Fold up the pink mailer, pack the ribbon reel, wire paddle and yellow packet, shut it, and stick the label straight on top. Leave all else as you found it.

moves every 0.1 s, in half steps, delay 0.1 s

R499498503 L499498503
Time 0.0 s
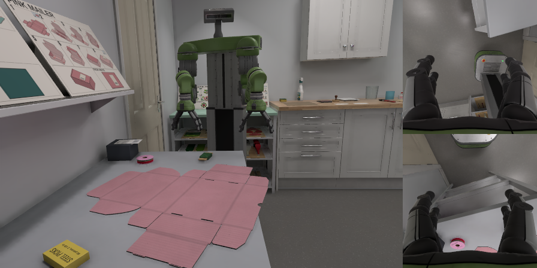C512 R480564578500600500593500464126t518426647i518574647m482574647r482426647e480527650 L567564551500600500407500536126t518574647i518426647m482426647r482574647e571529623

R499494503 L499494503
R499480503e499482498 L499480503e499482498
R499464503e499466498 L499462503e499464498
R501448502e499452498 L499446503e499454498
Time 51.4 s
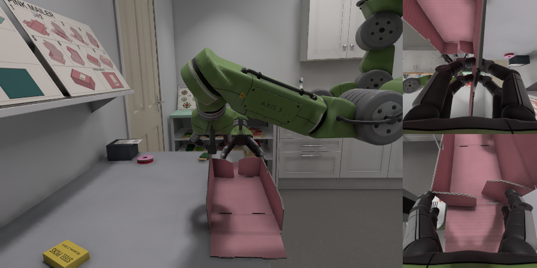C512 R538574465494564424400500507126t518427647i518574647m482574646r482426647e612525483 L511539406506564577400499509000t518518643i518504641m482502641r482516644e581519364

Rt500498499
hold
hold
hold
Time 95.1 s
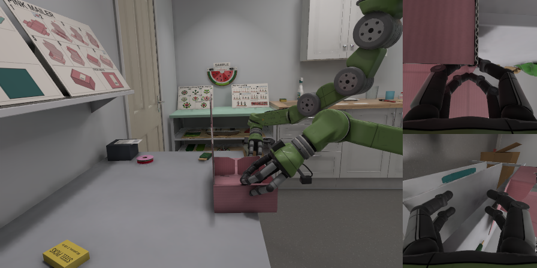C512 R558596516481561423497422438062t518461647i518539647m482539647r482461647e616530507 L533569401420560505494500400003t517513646i518493646m482494646r482503645e652537364

hold
hold
hold
hold
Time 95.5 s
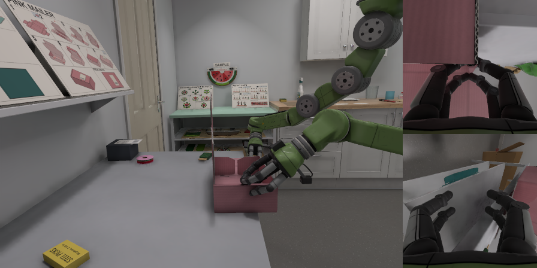C512 R558600515480563425497423437062t518461647i518539647m482539647r482461647e616531508 L533569401420560505494500400003t517513646i518493646m482494646r482503645e652537364

hold
hold
R500498496
hold
hold
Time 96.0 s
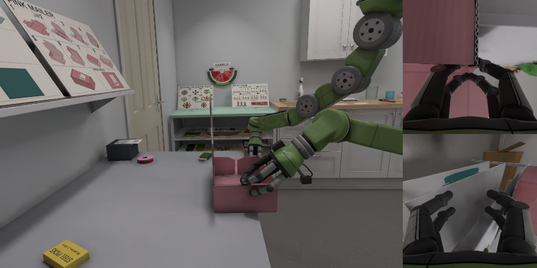C512 R557600515480563425496423436062t518461647i518539647m482539647r482461647e616531507 L533569401420560505494500400003t517513646i518493646m482494646r482503645e652537364

hold
R491500473499496498500
R482492453499492498500
R483456457501490497500 L509520495500500496500
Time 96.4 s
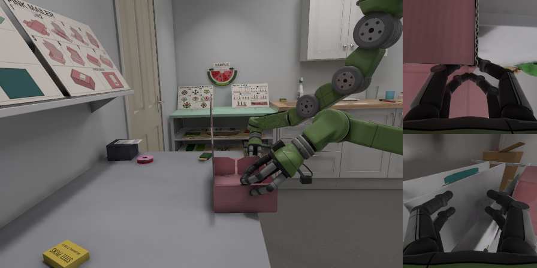C512 R557600514481563424497423437062t518461647i518539647m482539647r482461647e615531507 L533569401420560505494500400003t517513646i518493646m482494646r482503645e652537364

R492416477502490496500
R497400479502492495500
R500404468501492493500
R498414455499492494500
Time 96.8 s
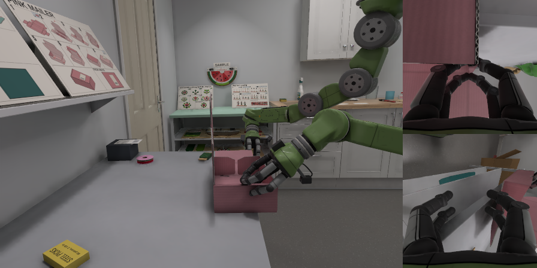C512 R555587507488564424498424435062t518461647i518539647m482539647r482461647e615529501 L533569401420560505494501400003t517513646i518493646m482494646r482503645e652537364

R497426446499492494500
R498438439500494496500
R499450445502496496500
R498480485512498498500m500502500e505466484 Le503504498
